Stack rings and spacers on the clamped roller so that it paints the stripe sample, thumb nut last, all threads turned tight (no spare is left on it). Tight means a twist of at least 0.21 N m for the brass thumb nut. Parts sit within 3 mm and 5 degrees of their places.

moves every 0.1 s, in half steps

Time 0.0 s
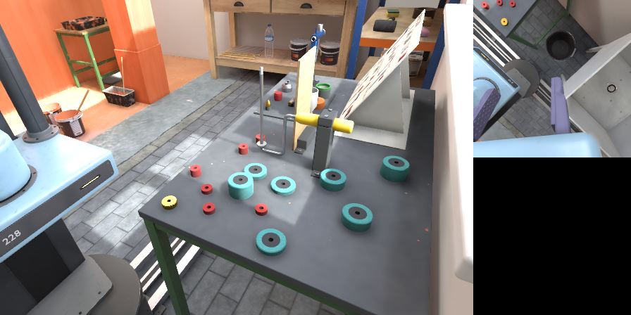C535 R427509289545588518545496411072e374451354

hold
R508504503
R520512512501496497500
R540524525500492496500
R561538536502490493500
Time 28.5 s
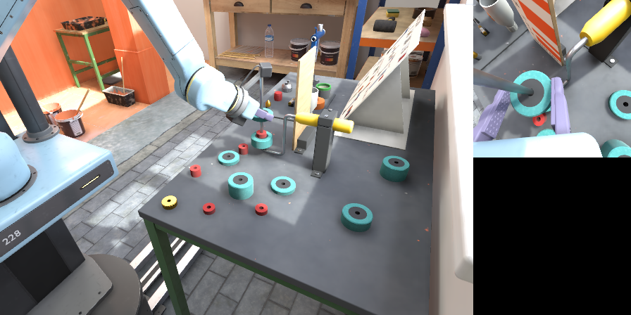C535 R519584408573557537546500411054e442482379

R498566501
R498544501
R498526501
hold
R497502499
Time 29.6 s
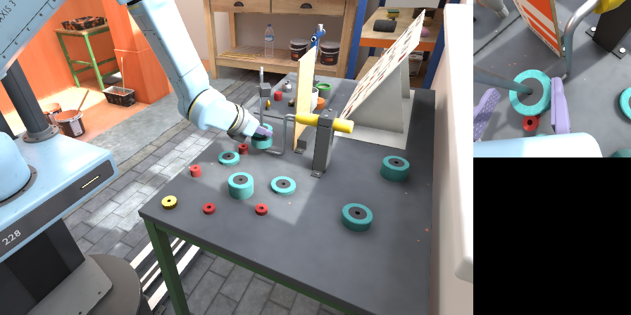C535 R519593408573558537546499411072e448490381

hold
hold
R494496496
R484490487
R464482475501498502468
R439478464501496502500
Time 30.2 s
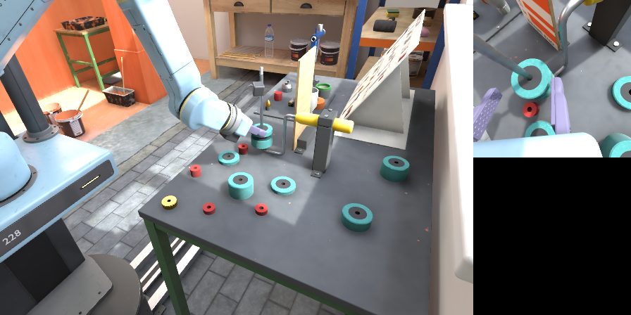C535 R513590404572558538547500412065e446487379

R416488460501490502500
R405506460499480503500
R401520462497474503500
R400524464498470505500e501500437
R403524467498470505500
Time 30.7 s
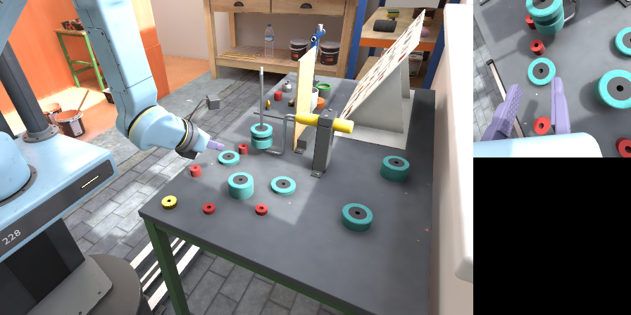C535 R487593393561561551564500424040e442481366

R413522470499474503500
R434518479499480503500
R456512485499486503500
R477508492499492503500
R492504497
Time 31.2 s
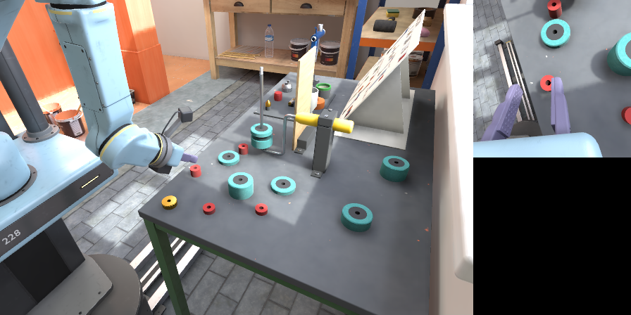C535 R473596389552563558574500433040e443483357

hold
R500500500
hold
R503506501
R506516504
R510528509
R514540514
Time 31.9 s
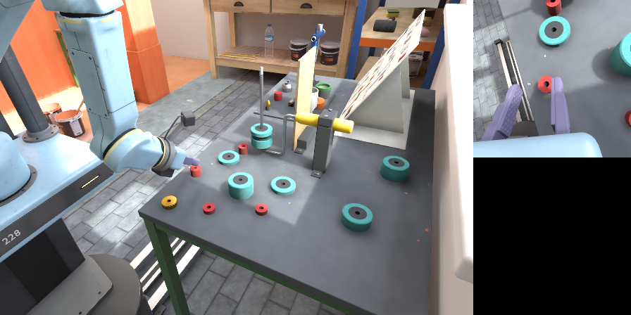C535 R475600390552563558574500433040e446486358

R513544512
R509536507
R503522501
R500512500
hold
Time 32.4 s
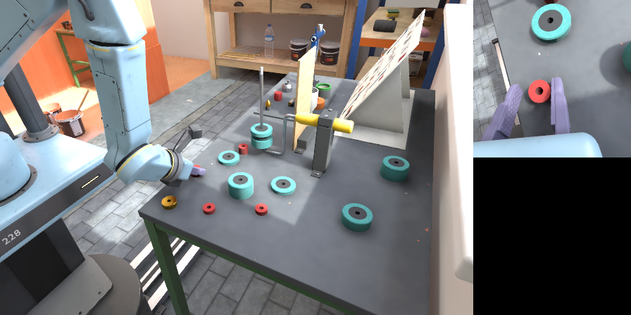C535 R477608391552563558574500433040e452495359

R500502500
R500500500500500500460
hold
hold
hold
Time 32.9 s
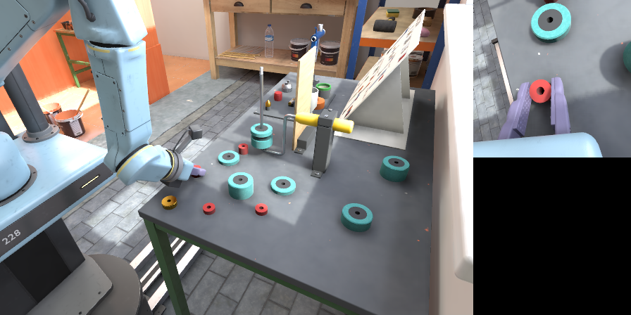C535 R477608391552563558574500433025e452495359

hold
hold
R500498500
R500488500
R500472500
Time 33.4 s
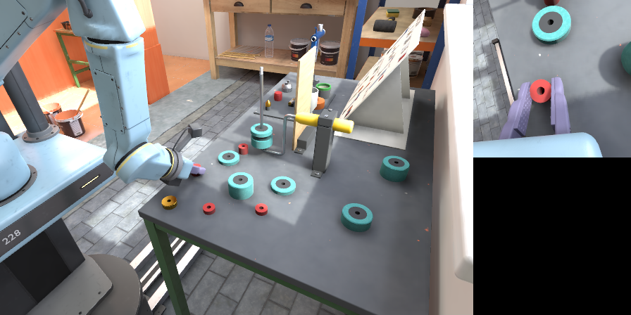C535 R477606391552563558574500433025e452494359

R503450501
R508430503
R521422509
R536422516
R549424521
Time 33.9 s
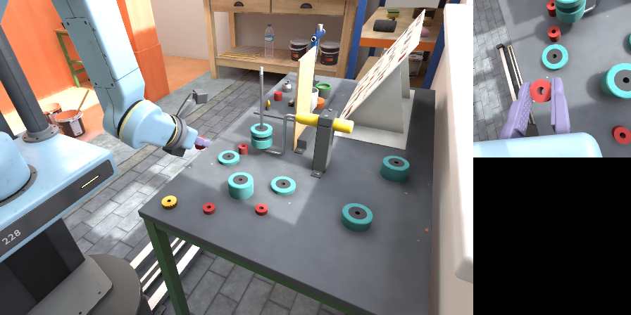C535 R482587394552563558574500433025e438477362

R557424525
R560426526499500498500e457466504
R560426526e464472501
R561426523e470478505
R562424525
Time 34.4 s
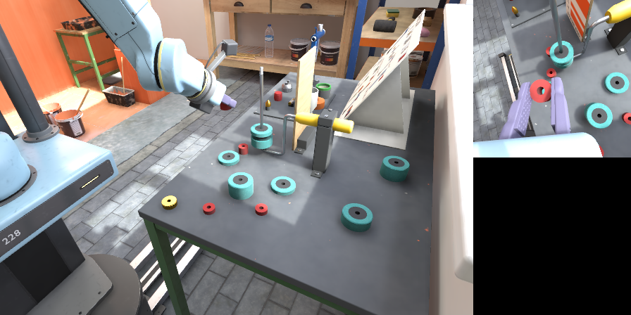C535 R497568401552563558575500433025e426468364

R560426526
R557428525
R552436523
R541448518
R529464512
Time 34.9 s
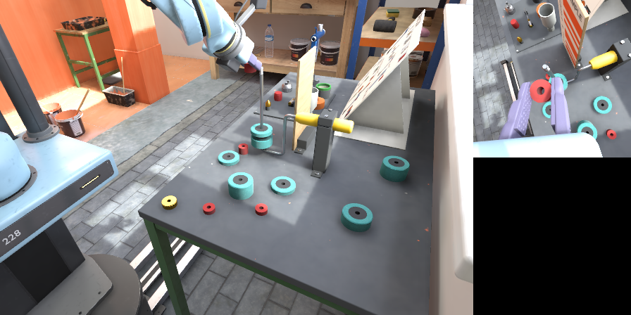C535 R512549408551563558575500434025e423466367

R517478506
R508490503
hold
R500500500
hold
R503500501
R509502512
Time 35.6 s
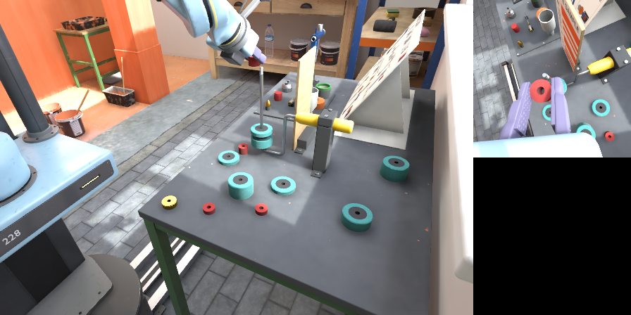C535 R514547408552563558575500434025e423466368

R517504521
R520508522
R515510518
R508514510
R503518503
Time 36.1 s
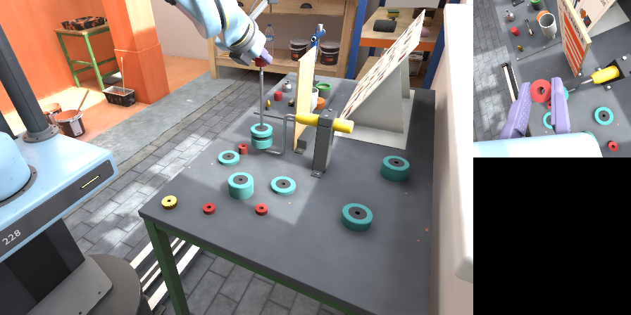C535 R518549413551563558575500434025e427469370

R499518498
R497520499
R500530500
R500544500
R500568500
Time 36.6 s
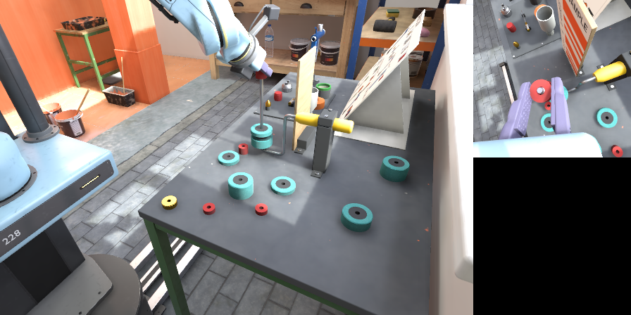C535 R518557413552563558575500434025e432472368

R498590501
R498602501
R498598501
R498584501
R497568499
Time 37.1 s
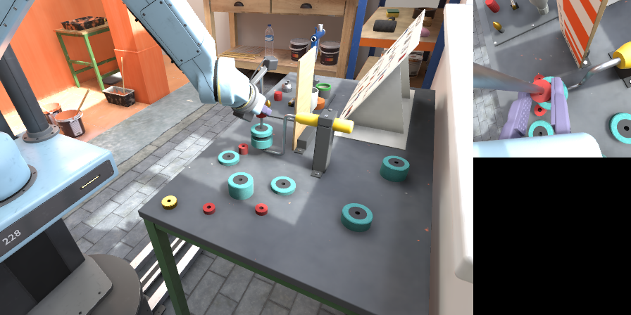C535 R518582413552563558575500433025e445485368

R497540499
R498516501
R498506501
R497506499
R497506499
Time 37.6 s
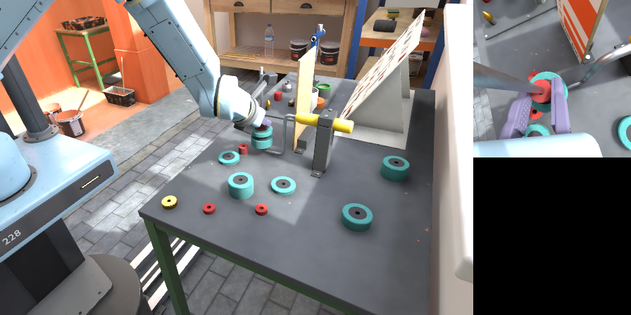C535 R518588413552563558574500433025e448489370

R498506501
hold
hold
R500500500
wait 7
R500500500500500500515
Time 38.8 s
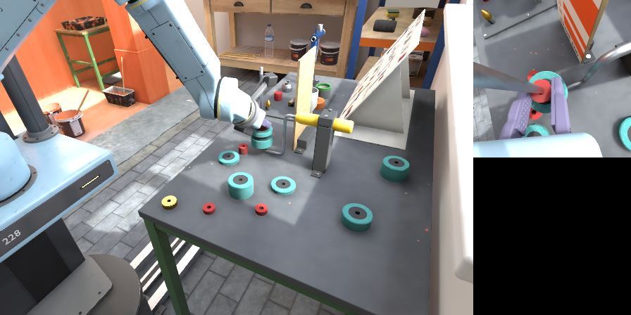C535 R518589413552563558575500433025e449489370

hold
hold
hold
hold
R495496493
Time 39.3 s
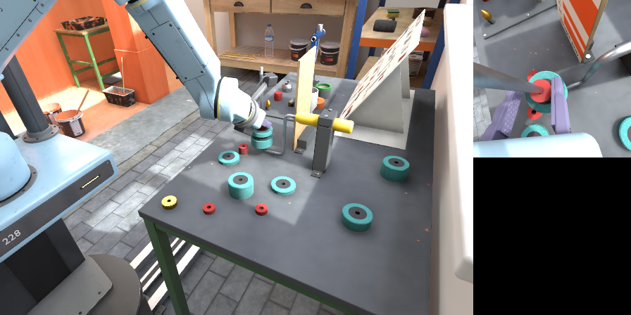C535 R518589413552563558575500433040e449489370

R489488483500500500532
R478482461500504500500
R466482440500512500500
R463496427502522499500
R467512421502530499500
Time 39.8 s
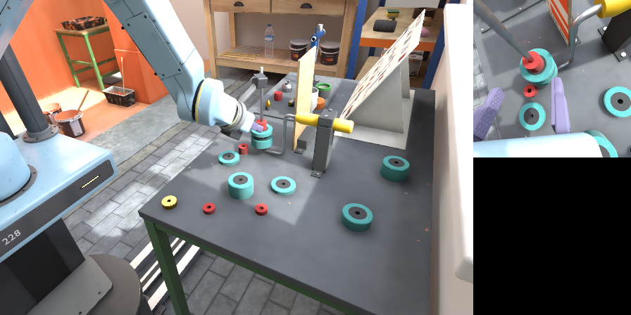C535 R511586400557562553568500427071e444483366

R473524420500534500500
R474526424499536498500
R472526423501536497500
R471526421501536497500
R473524427499534498500
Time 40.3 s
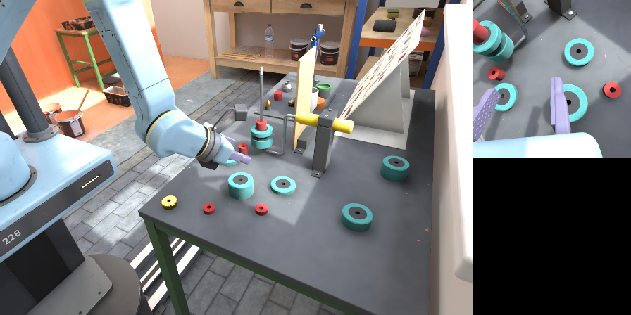C535 R504593378573561532540500408072e444484366

R478520438499530498500
R484514453499522498500
R490510469500514500500
R494506485500508500500
hold
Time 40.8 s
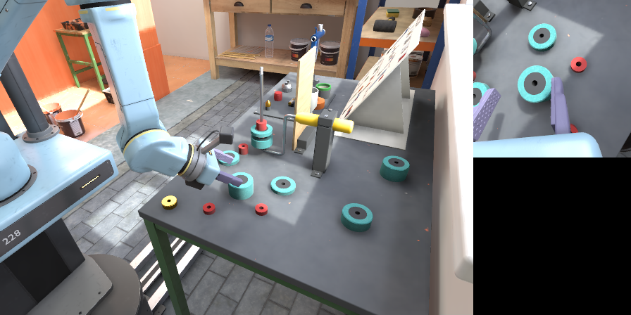C535 R500596367578560518522500403072e446486366

hold
R503502501
R510510503
R519520505
R519530505e522528496
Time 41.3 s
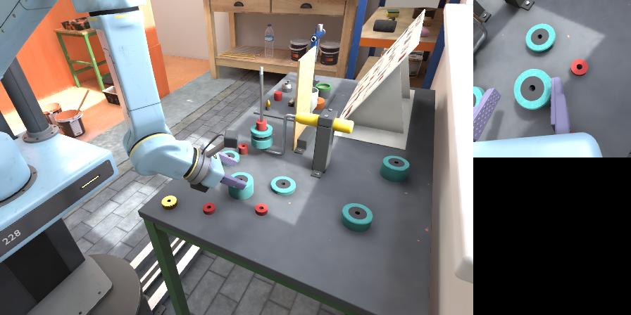C535 R502600367578560518522500402072e448488367

R515534505
R507524502
R503510501
hold
R500502500
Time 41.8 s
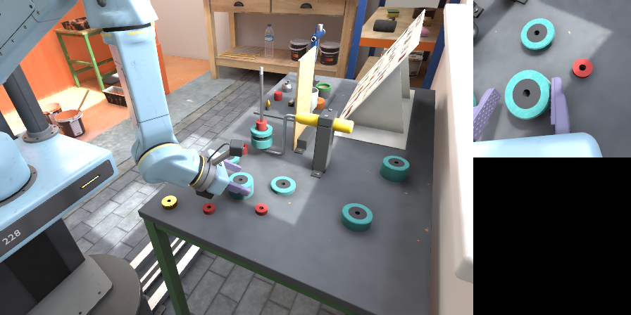C535 R504604368578560518522500402072e452493366

R500500500500500500460
R500500500500500500460
R500500500500500500460
R500500500500500500460
R500500500500500500460
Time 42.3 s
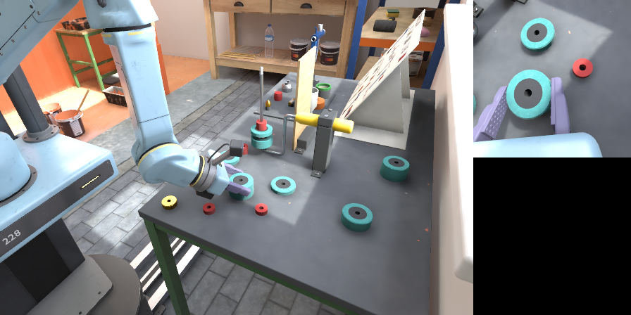C535 R504604368578560518522500402054e452493366

R500500500500500500490
R500498500500500500490
R500484500500500500490
R500468500
R501444504
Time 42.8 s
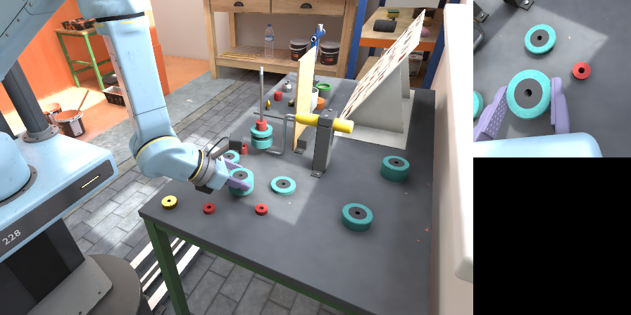C535 R504601368578560518522500402054e450490366

R502422510500498500500
R502410527500494500500
R506410543500490500500
R509414557500488500500
R510414563500488500500
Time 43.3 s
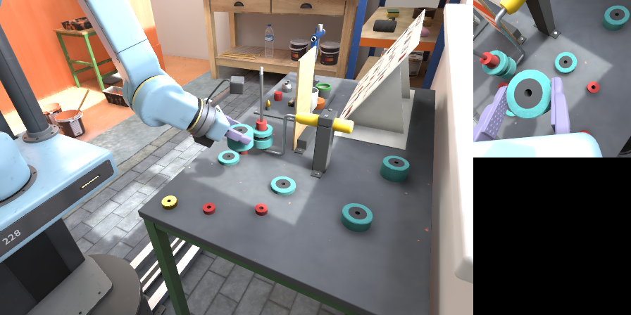C535 R505577377577560523529500404054e433473369

R508414564500488500500
R508416564502486499500
R510416563502486499500
R509416561500486500500
R509424555500488500500
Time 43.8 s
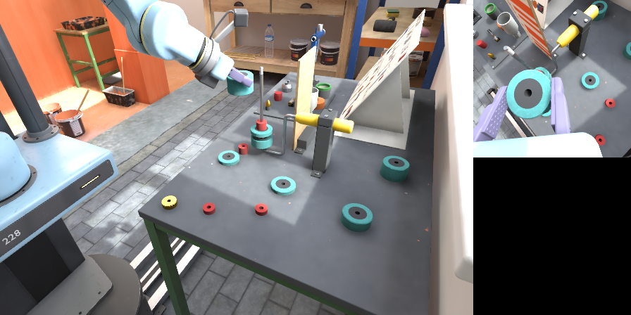C535 R507551396573559533542500409054e417462370

R508436546500490500500
R504456533500494500500
R504472520500496500500
R502488510
R501496502
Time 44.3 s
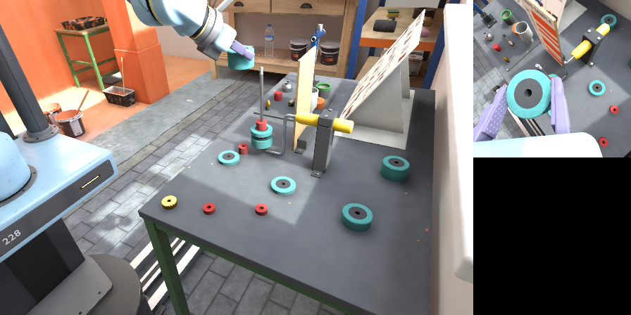C535 R508543403571560537546500411054e412459368

hold
hold
R514502508
R530504516
R546506525
R551504527
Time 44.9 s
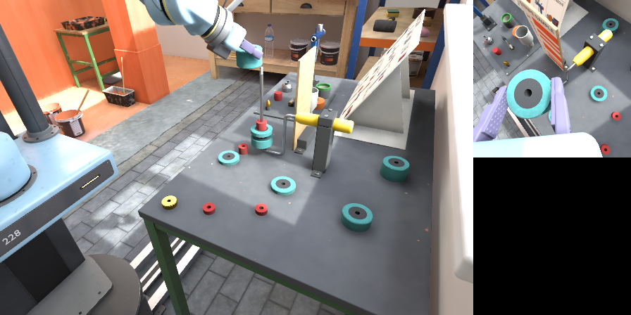C535 R514543406571560537546500411054e417462368

R538508520
R516512509
R505516502
R502518499
R500520500
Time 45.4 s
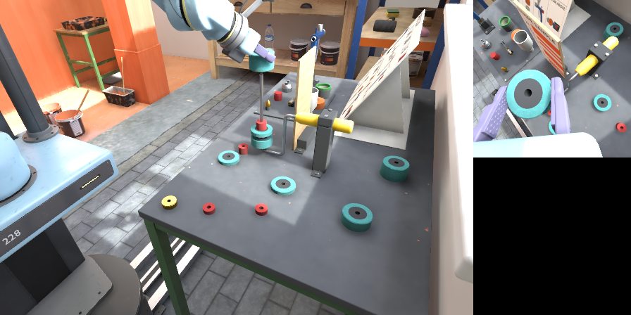C535 R519547409571560537546500411054e422465371

R498524501
R500546500e522516517
R500568500
R500590500
R498600501
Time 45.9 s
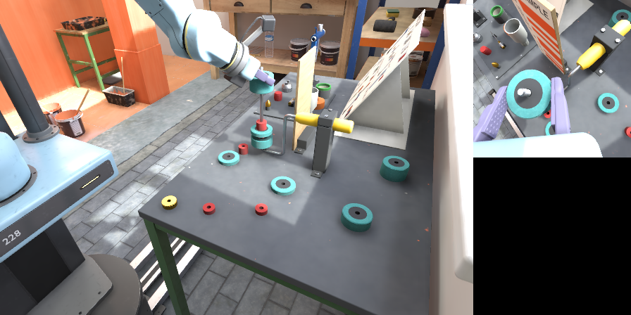C535 R519559409571560537546500411054e430471378

R498594501
R498576501
R498548501
R498528501
R498512501
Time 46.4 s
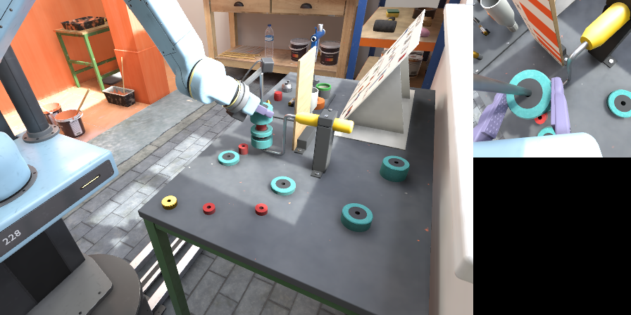C535 R519580409572559536545500411054e439481385

hold
hold
R500500500500498500518
hold
hold
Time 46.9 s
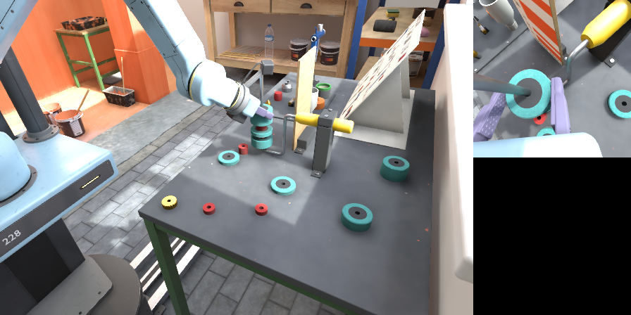C535 R519580409571559537546500411064e440481385

hold
R497498499
R490492491
R476488484500500500468
R452488476
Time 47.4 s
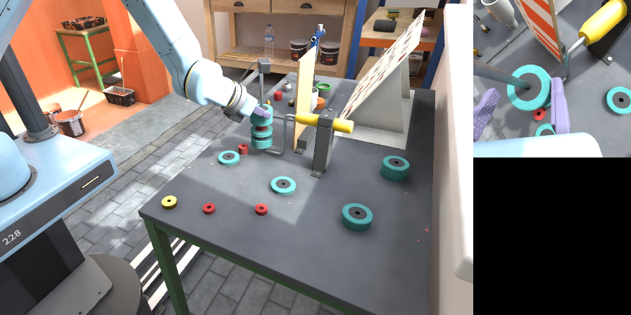C535 R517579407571559537546500411068e438479383

R431496471500502500500
R429530489500504500500
R441566513500506500500e524530538
R453578523500506500500
R461564520501506497500
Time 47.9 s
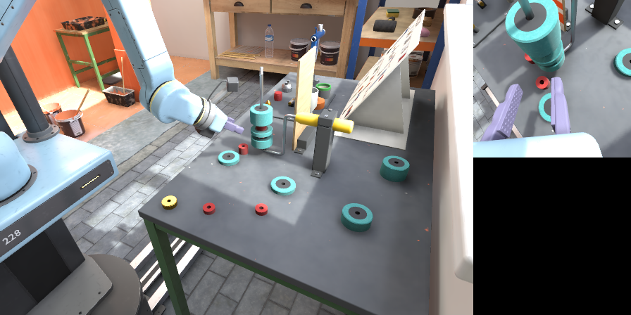C535 R501588405573559535543500410040e439481389

R471544514
R483528507
R493514503
hold
hold
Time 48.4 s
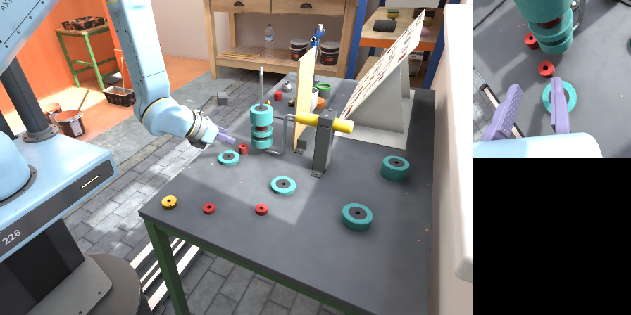C535 R496596408574558533541500409040e443487394

hold
R510510503
R520524507
R529538512
R534544517
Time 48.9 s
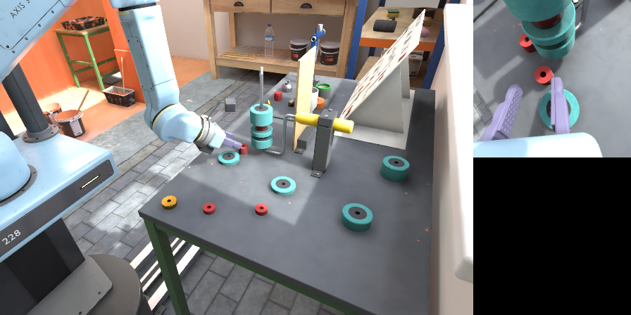C535 R501602410574558534541500409040e446492396

R533538513
R523524510
R513512506
R508508503
R503504501
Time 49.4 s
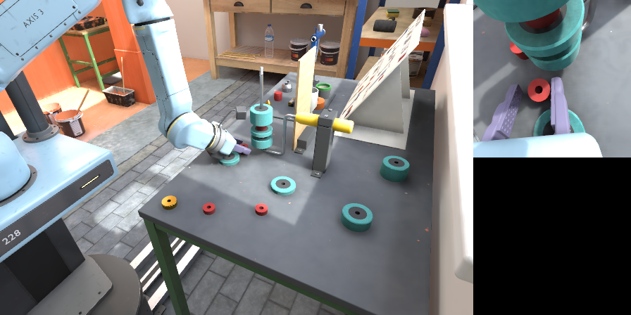C535 R506608412574558534541500409040e450499398

hold
R500498500500500500460
hold
R500500500
hold
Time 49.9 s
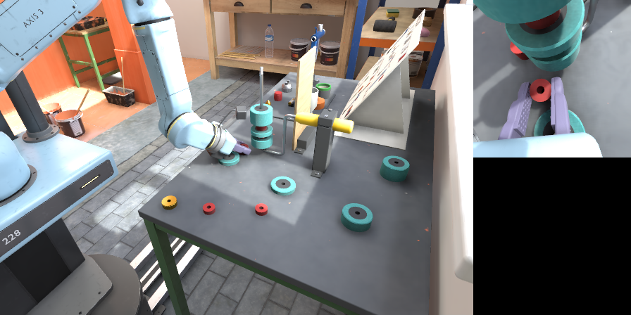C535 R506608412574558534541500409025e450499398

hold
hold
R500500500
R493494498
R484486493
R476476488
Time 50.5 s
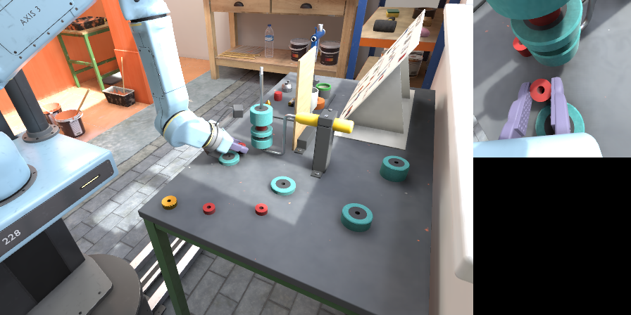C535 R503606411574558534541500409025e449497397

R473466487
R484442491
R499418496
R512404497
R521398498500498500500
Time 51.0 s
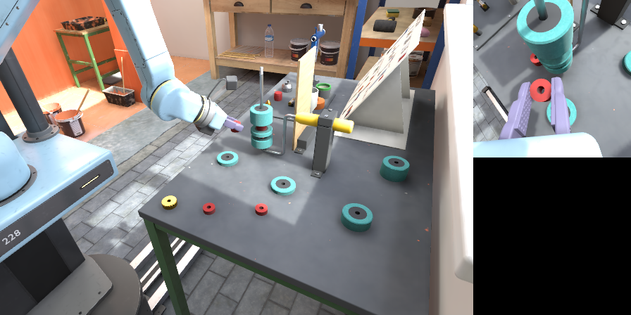C535 R502585409574558534542500409025e438481392

R525398499500496500500
R525398499500496500500
R525396499500496500500
R527398498
R523410498500498500500
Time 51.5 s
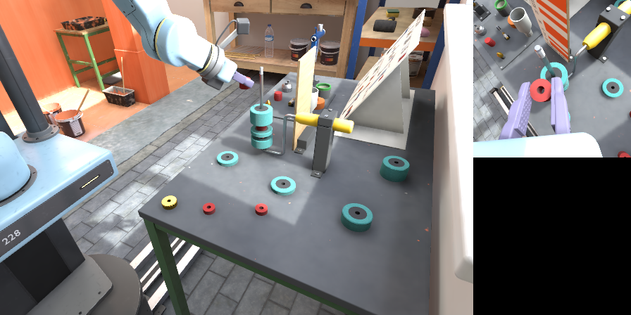C535 R509557409573558536544500410025e422466381

R519422499500496500500
R514446497
R508468499
R504486500
hold
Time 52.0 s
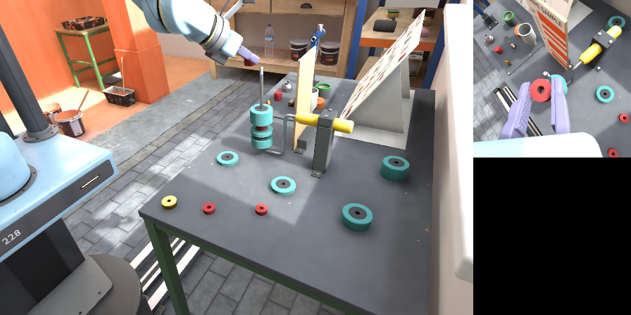C535 R511547408572559537546500411025e416462374

hold
hold
R514502508
R525502514
R530506516
R524508512
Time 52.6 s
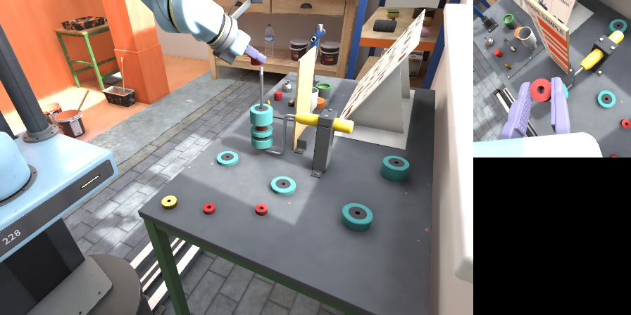C535 R515547411572559537546500411025e420464375

R514514508
R503516503
R500518500
R500520500
R500526500
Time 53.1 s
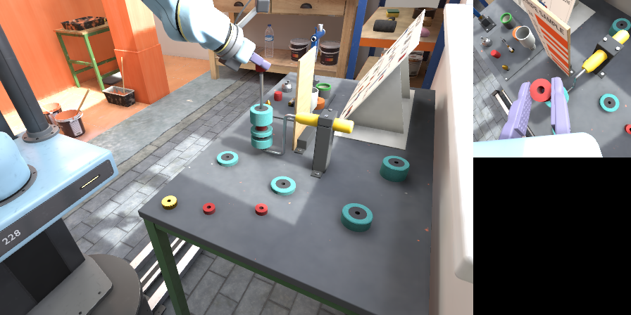C535 R517551412572558537546500411025e423466378

R500536500e518514508
R500558500
R499584503
R498578501
R498564501
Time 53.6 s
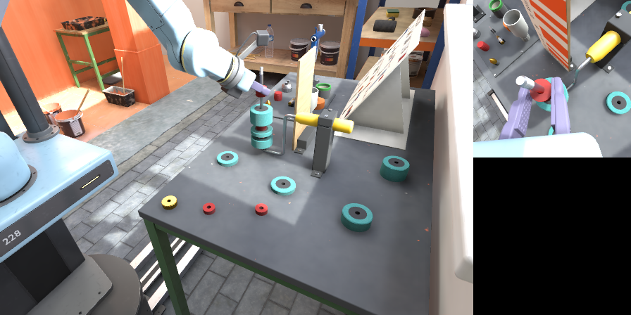C535 R517568412572558537546500411025e432474384

R498544501
R498526501
R498512501
hold
hold
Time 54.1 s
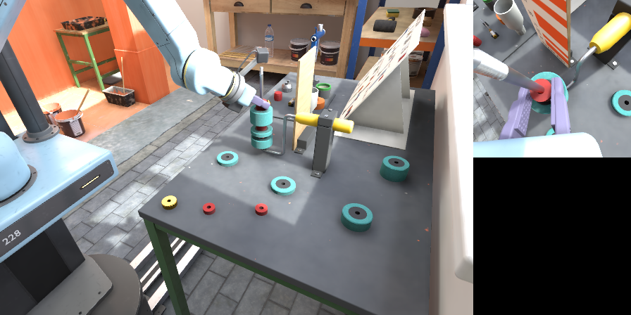C535 R517575412572558537546500411025e436478386

R498500501500500500515
hold
hold
hold
R500498500
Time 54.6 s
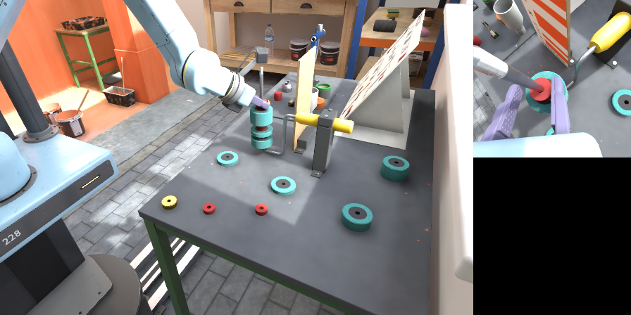C535 R517575412572558537546500411040e436478386

R493492494
R485488484500500500532
R470490467
R461502449500504500500
R472528440500508500500
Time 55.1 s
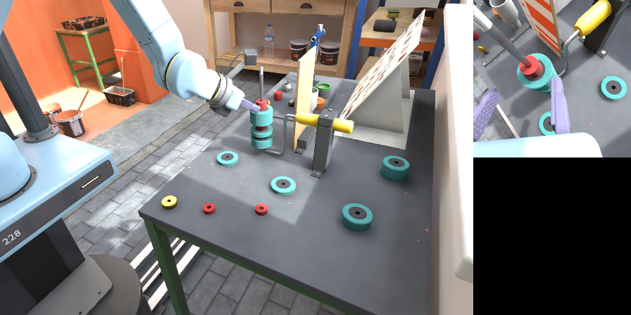C535 R510574403573558536544500410072e433474383

R488558438500510500500
R497574437500512500500
R497570439500510500500e550546480
R498562445500510500500
R499550453500508500500
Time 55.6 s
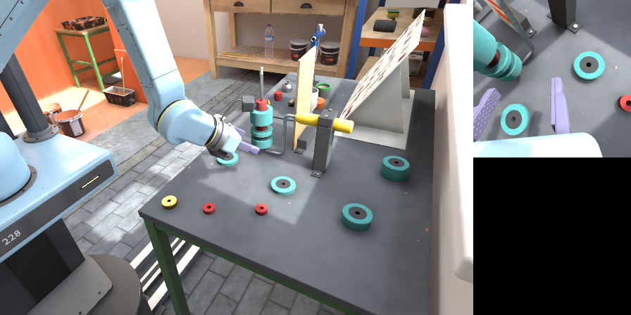C535 R510592387576558528535500406072e444485379

R496536469500506500500
R499520481
R500510494
hold
R500500500
hold
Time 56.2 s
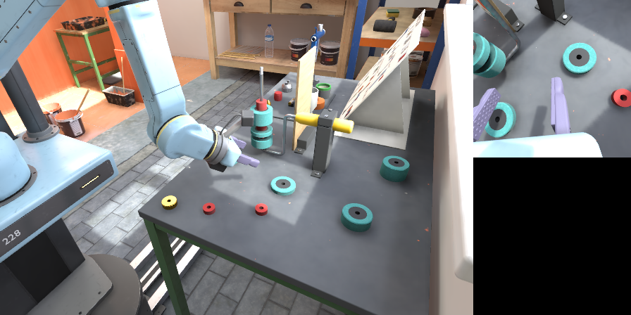C535 R509596383577558527533500406072e448489377

R498500501
R490500508
R479500519
R463500536
R448500548
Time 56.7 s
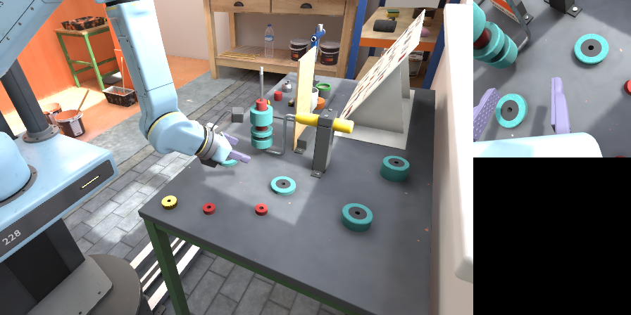C535 R505596387577558527533500406072e447488381

R441502553
R447510551
R472530539
R498550522
R510548509
